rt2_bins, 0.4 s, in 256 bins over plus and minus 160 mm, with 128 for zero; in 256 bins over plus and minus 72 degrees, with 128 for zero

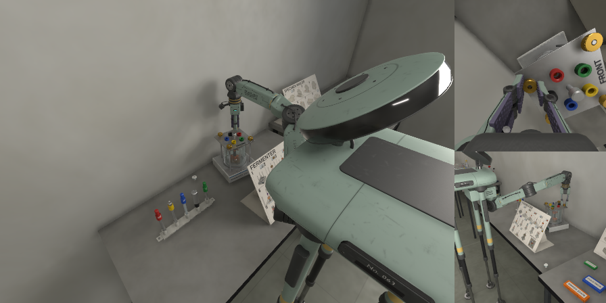R 782 -264 237, 0 0 -100, -75 66 0, 24. Base. Camera 19 437 862, 61 -50 -61, -66 -75 -4

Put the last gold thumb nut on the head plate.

0 129 128 128 128 129 128 172 128 128 128
